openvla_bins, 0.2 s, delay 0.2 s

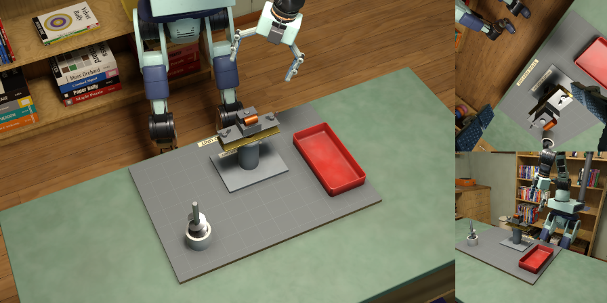R 83 -214 1625, -26 62 74, 94 34 5, 138. Base. Camera 1388, -3 -64 -77

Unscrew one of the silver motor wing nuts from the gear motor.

135 142 119 122 174 157 255 128 128 128
